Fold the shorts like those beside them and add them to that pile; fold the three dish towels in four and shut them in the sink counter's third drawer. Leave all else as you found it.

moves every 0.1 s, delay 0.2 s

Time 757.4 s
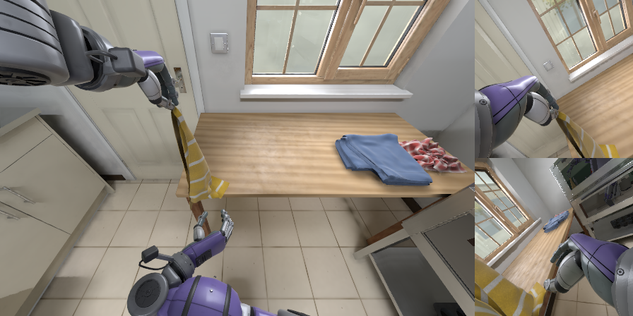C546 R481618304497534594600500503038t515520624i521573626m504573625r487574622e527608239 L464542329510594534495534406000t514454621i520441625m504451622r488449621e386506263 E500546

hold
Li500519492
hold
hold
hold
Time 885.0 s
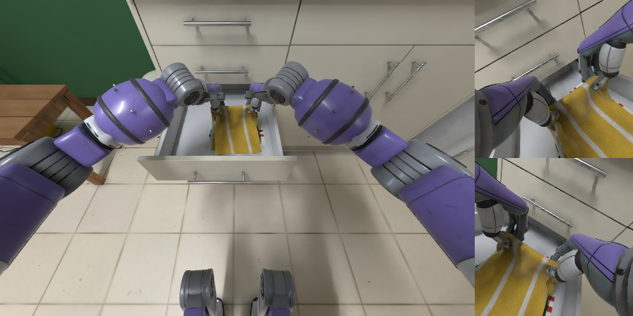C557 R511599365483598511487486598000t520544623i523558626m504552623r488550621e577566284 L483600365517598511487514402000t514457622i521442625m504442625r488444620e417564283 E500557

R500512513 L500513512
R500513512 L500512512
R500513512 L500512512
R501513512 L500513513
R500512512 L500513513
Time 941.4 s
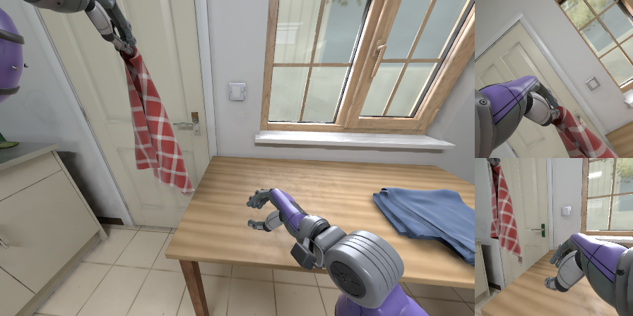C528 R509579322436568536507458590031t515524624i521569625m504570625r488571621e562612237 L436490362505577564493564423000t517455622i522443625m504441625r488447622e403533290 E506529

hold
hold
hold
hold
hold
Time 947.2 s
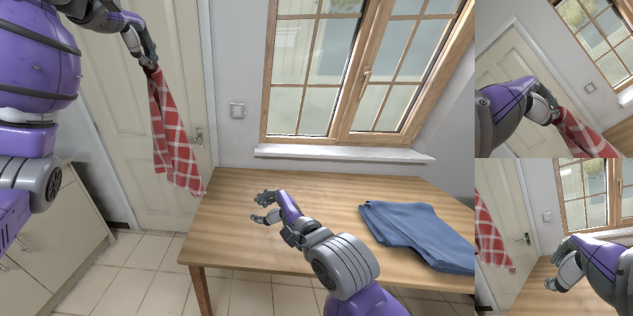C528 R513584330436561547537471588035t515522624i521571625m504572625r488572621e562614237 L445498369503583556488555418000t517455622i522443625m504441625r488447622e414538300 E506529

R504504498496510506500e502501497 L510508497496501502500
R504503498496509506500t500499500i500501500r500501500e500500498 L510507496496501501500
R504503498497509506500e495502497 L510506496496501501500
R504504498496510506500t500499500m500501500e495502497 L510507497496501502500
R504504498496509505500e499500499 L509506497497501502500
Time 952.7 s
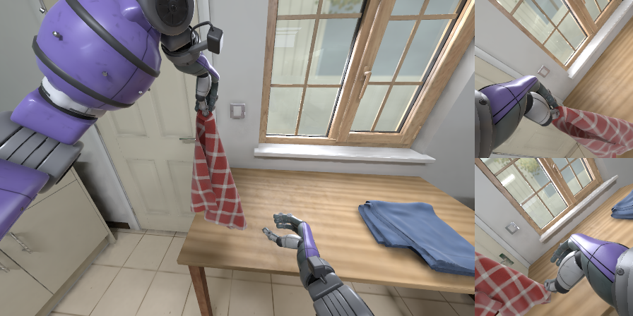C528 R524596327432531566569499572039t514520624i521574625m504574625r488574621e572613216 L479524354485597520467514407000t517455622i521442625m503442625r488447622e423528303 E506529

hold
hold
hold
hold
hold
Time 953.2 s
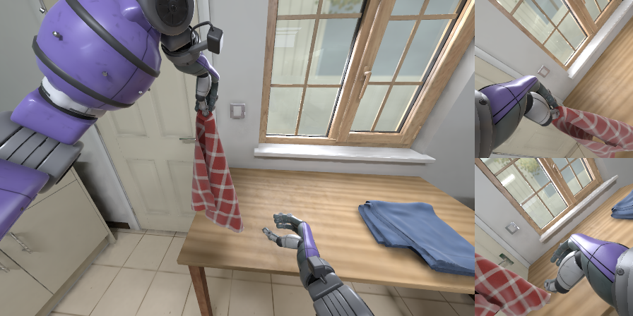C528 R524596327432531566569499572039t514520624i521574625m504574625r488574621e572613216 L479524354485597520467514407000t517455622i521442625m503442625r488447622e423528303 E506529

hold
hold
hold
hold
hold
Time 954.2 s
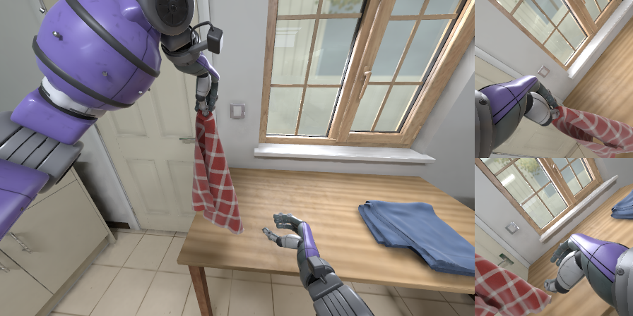C528 R524596327432531566569499572039t514520624i521574625m504574625r488574621e572613216 L479524354485597520467514407000t517455622i521442625m503442625r488447622e423528303 E506529

hold
hold
hold
hold
hold
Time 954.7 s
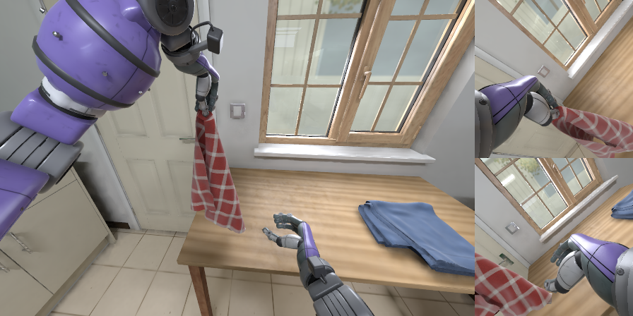C528 R524596327432531566569499572039t514520624i521574625m504574625r488574621e572613216 L479524354485597520467514407000t517455622i521442625m503442625r488447622e423528303 E506529

hold
hold
hold
hold
hold
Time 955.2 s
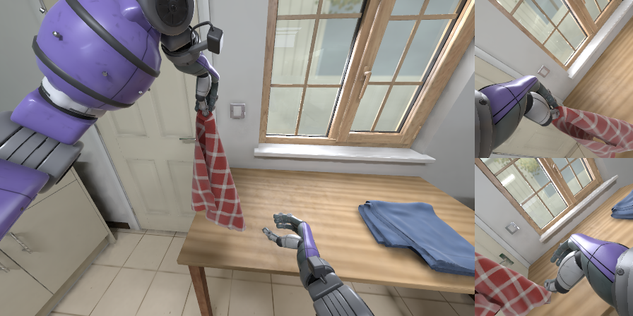C528 R524596327432531566569499572039t514520624i521574625m504574625r488574621e572613216 L479524354485597520467514407000t517455622i521442625m503442625r488447622e423528303 E506529

hold
hold
hold
hold
hold
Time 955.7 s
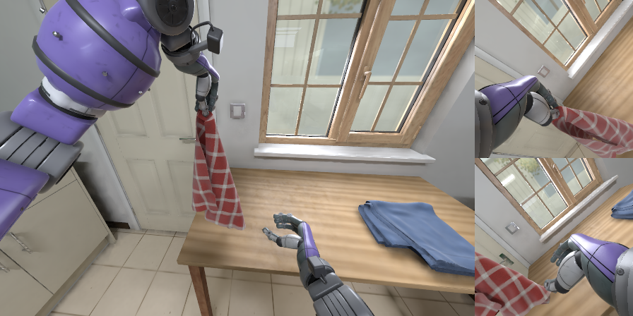C528 R524596327432531566569499572039t514520624i521574625m504574625r488574621e572613216 L479524354485597520467514407000t517455622i521442625m503442625r488447622e423528303 E506529

hold
hold
hold
hold
hold
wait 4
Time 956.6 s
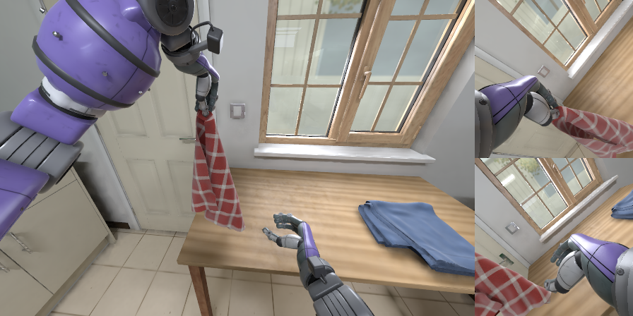C528 R524596327432531566569499572039t514520624i521574625m504574625r488574621e572613216 L479524354485597520467514407000t517455622i521442625m503442625r488447622e423528303 E506529

hold
hold
hold
hold
hold
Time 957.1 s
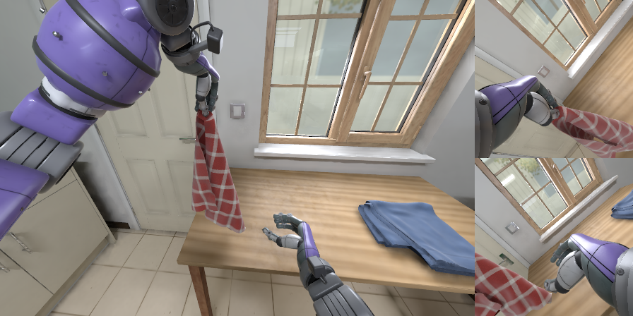C528 R524596327432531566569499572039t514520624i521574625m504574625r488574621e572613216 L479524354485597520467514407000t517455622i521442625m503442625r488447622e423528303 E506529

hold
hold
hold
hold
hold
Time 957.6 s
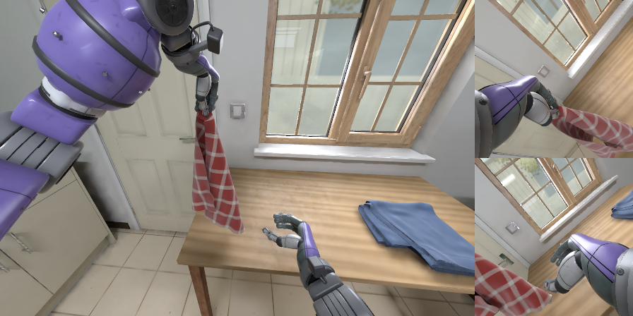C528 R524596327432531566569499572039t514520624i521574625m504574625r488574621e572613216 L479524354485597520467514407000t517455622i521442625m503442625r488447622e423528303 E506529

hold
hold
R484493499500499500500
R468487499501497501500
R460484499501497501500
R461485499501497501500e474506517
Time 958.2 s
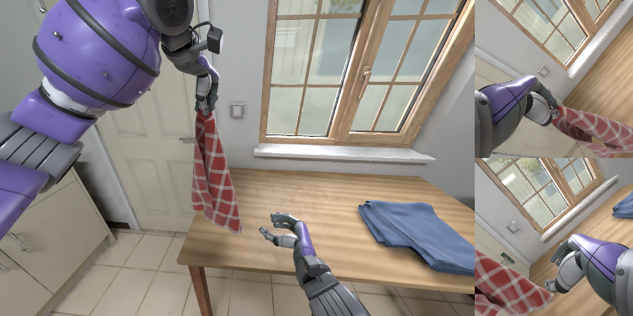C528 R517593326430530565568499573039t514520624i521574625m504574625r488574621e567615219 L479524354485597520467514407000t517455622i521442625m503442625r488447622e423528303 E506529

R461484499501497501500e484503522
R462485499501496501500e492500528
R468489503501497501500e497498529
R475494508501497501500e499496528
R477495511501497501500e500494528
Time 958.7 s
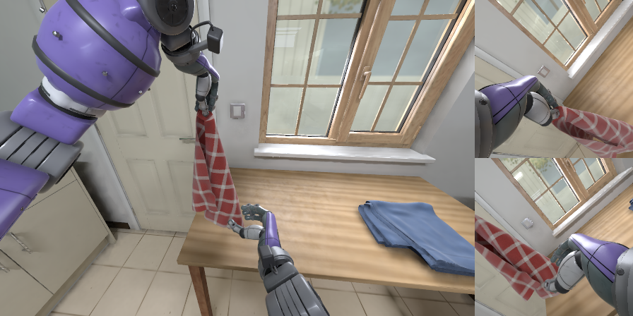C528 R498585326427528562564499577039t514520624i521574625m504574625r488574621e558616231 L479524354485597520467514407000t517455622i521442625m503442625r488447622e423528303 E506529

R478495511500497501500e499493528
R478495511500497501500e497493527
R479496510e493495521
R487498506
R496499502500499500500
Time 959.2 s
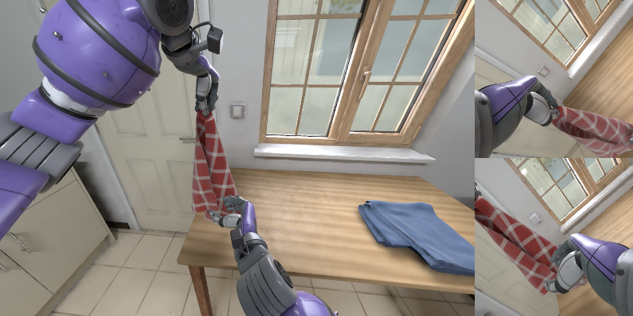C528 R486583332423526559561499580039t514520624i521574625m504574625r488574621e556613245 L479524354485597520467514407000t517455622i521442625m503442625r488447622e423528303 E506529

hold
hold
hold
hold
hold
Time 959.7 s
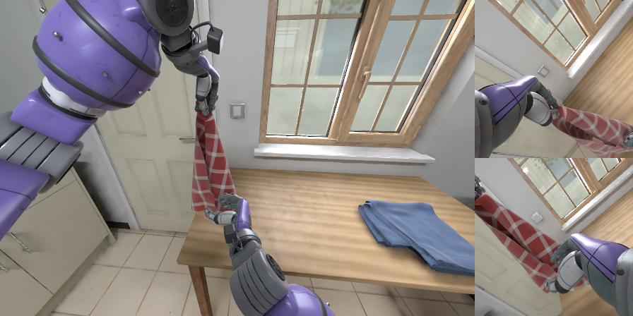C528 R484582333423526558560499580039t514520624i521574625m504574625r488574621e556612246 L479524354485597520467514407000t517455622i521442625m503442625r488447622e423528303 E506529

hold
hold
hold
hold
hold
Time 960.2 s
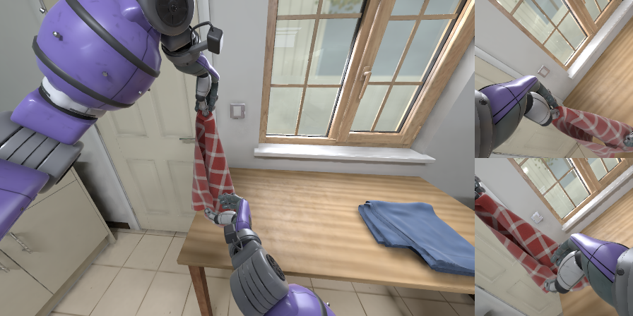C528 R485583333423526558560499580039t514520624i521574625m504574625r488574621e556612246 L479524354485597520467514407000t517455622i521442625m503442625r488447622e423528303 E506529

R498501503
R495501507
R494501509
R494502509
R493503508
R491503506
R490503506
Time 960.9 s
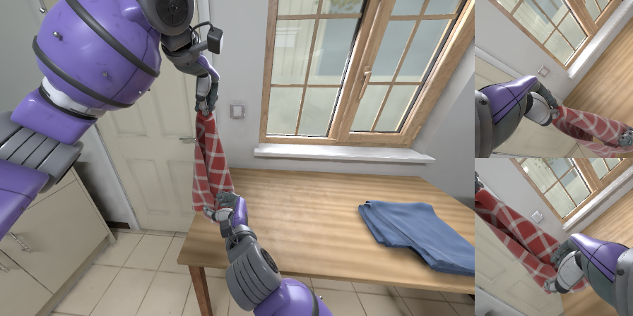C528 R482583336423526558560499580039t514520624i521574625m504574625r488574621e553612248 L479524354485597520467514407000t517455622i521442625m503442625r488447622e423528303 E506529

R490504506
R492505504
R493506503
R494506502e497500501
R494507501e498500501
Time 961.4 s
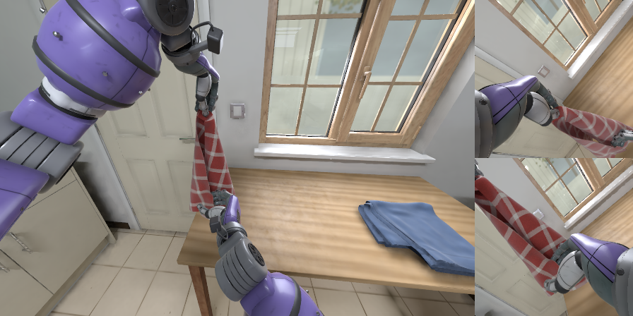C528 R477586339423526558560499580039t514520624i521574625m504574625r488574621e549612249 L479524354485597520467514407000t517455622i521442625m503442625r488447622e423528303 E506529

R497509500
R500510499
R501511498
R501510498
R501507499
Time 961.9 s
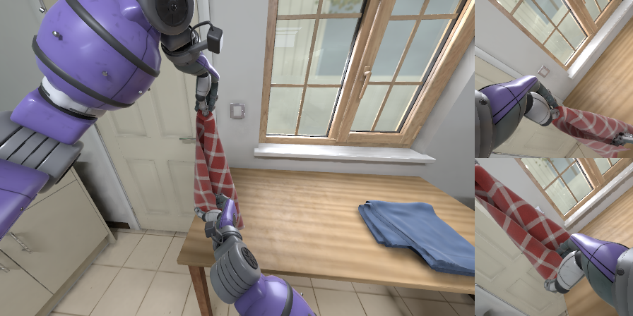C528 R476590339423526558560499580039t514520624i521574625m504574625r488574621e549612247 L479524354485597520467514407000t517455622i521442625m503442625r488447622e423528303 E506529

hold
hold
hold
hold
hold
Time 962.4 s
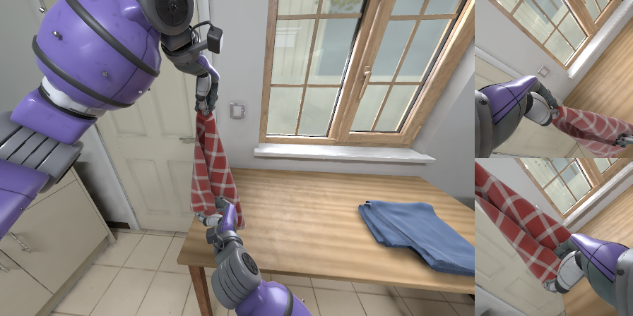C528 R476592339423526558560499580039t514520624i521574625m504574625r488574621e549613246 L479524354485597520467514407000t517455622i521442625m503442625r488447622e423528303 E506529

hold
hold
hold
hold
hold
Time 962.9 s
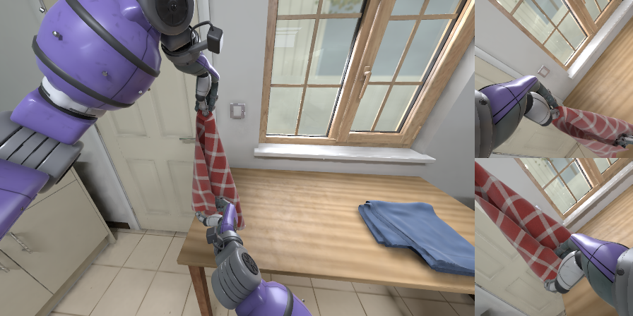C528 R476592339423526558560499580039t514520624i521574625m504574625r488574621e549613246 L479524354485597520467514407000t517455622i521442625m503442625r488447622e423528303 E506529

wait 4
R500500501t501501500m500499500r500499500
Rt501503500i500499500r500495500
R501500502t501512498i500494499m500497499
R501500502t500504500i500496500m500496500
R501500502t500502500i500496500m500496500r500497500
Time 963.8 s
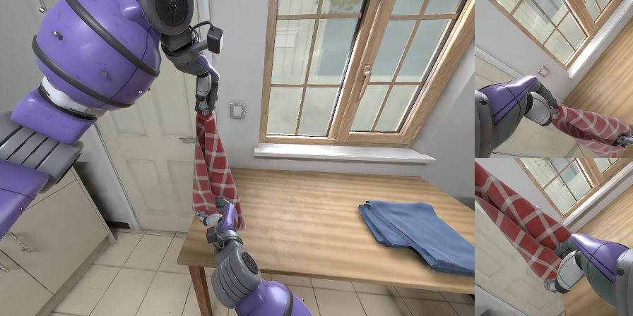C528 R476592339423526558560499580037t515522624i521573625m504573625r488571621e549613246 L479524354485597520467514407000t517455622i521442625m503442625r488447622e423528303 E506529

R501500502t500500501i500498501m500496501r500495500
R501500502i500496500m500496500
Rt500503500i500496500m500495500r500495500
R501500501t500503500i500495500m500495500
R501500502t500503500i500496500m500495500r500495500
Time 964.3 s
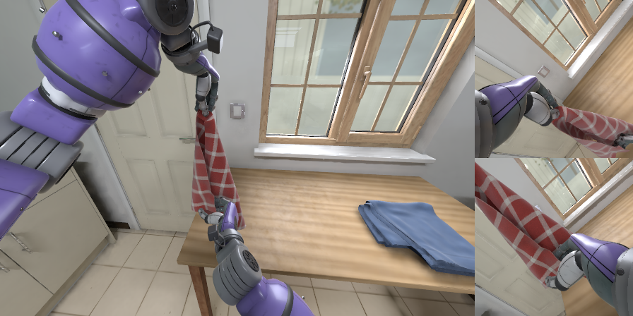C528 R476592340423526558560499580025t515528624i521567625m504567625r488565621e549613247 L479524354485597520467514407000t517455622i521442625m503442625r488447622e423528303 E506529

R501500502t500503500i500496500m500495500r500497500
R501500502t500503500i500495500m500495500r500495500
R501500502t500503500i500495500m500495500
R501500502t500504500i500495500m500495500r500495500
Ri500495500m500495500r500495500
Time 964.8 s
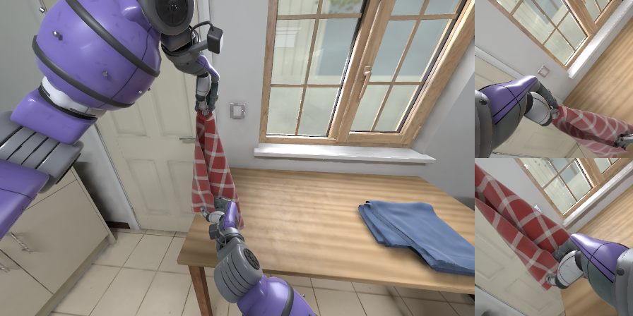C528 R477592341423526558560499580013t516532624i521560625m504559625r488559622e549612248 L479524354485597520467514407000t517455622i521442625m503442625r488447622e423528303 E506529

R501500501t499504500i500495500m500495500r500495500
Rt499504500i500495500m500495500r500495500
Rt500504501i500495500m500495500r500495500
Rt500504500i500494499m500494500r500495500
Rt500506500
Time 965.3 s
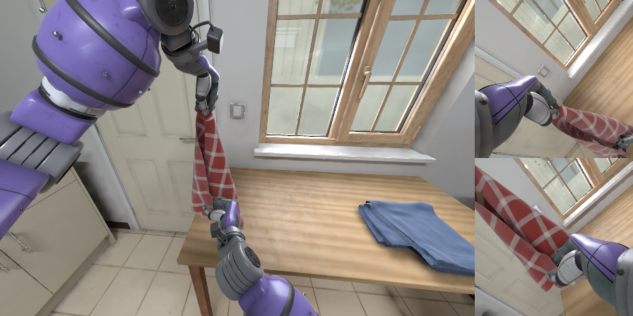C528 R477592342423526558560499580000t515537624i521552626m504551626r488551622e550612248 L479524354485597520467514407000t517455622i521442625m503442625r488447622e423528303 E506529

Rt500508499
Rt501512496i499493497m501496497
Rt503523491i498486495m501492496
Rt504533484i497480491m501489494
Rt504533484m501489494
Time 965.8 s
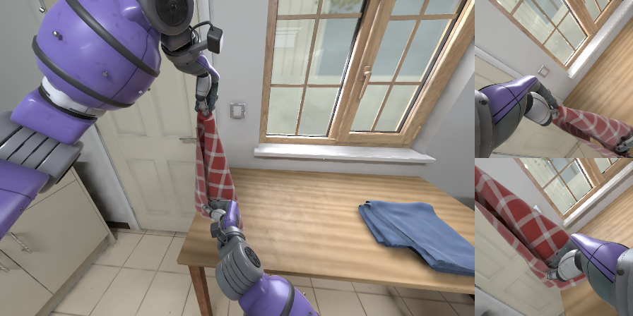C528 R477592342423526558560499580000t514538625i522551626m504549626r488547622e550612248 L479524354485597520467514407000t517455622i521442625m503442625r488447622e423528303 E506529

hold
Ri497482491
hold
hold
hold
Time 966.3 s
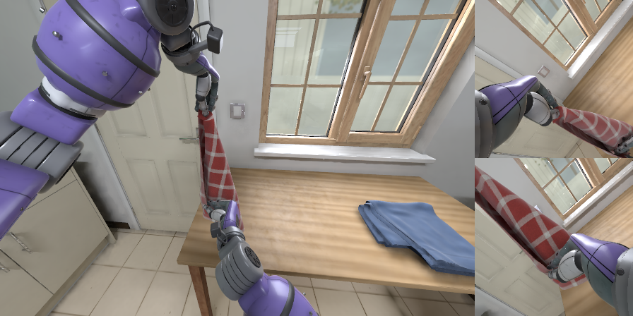C528 R477592342423526558560499580000t513541624i522549625m502548626r488547622e550612248 L479524354485597520467514407000t517455622i521442625m503442625r488447622e423528303 E506529

hold
hold
hold
hold
hold
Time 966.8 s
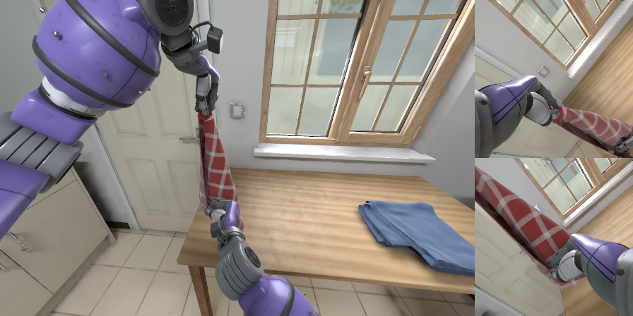C528 R477592342423526558560499580000t513542624i521549625m502548626r488547622e550612248 L479524354485597520467514407000t517455622i521442625m503442625r488447622e423528303 E506529

hold
hold
hold
hold
hold
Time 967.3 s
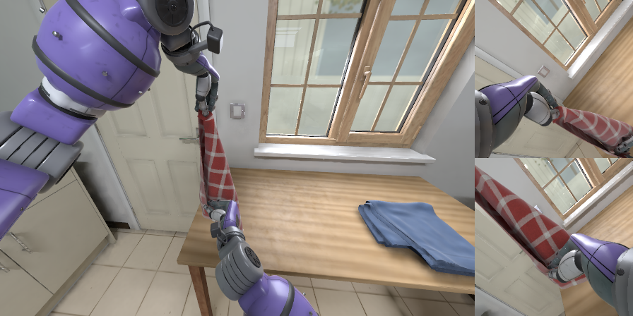C528 R477592342423526558560499580000t513542624i521549625m502548626r488547622e550612248 L479524354485597520467514407000t517455622i521442625m503442625r488447622e423528303 E506529

hold
hold
hold
hold
hold
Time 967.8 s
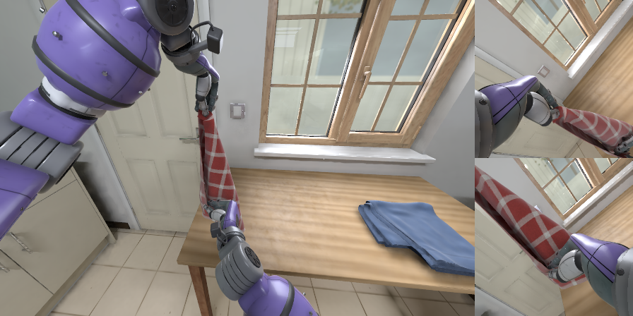C528 R477592342423526558560499580000t513542624i521549625m502548626r488547622e550612248 L479524354485597520467514407000t517455622i521442625m503442625r488447622e423528303 E506529

hold
hold
hold
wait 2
R503499498499499497500 L495500499500497500500
R507497496498498494500 L490501498500494500500e492496496
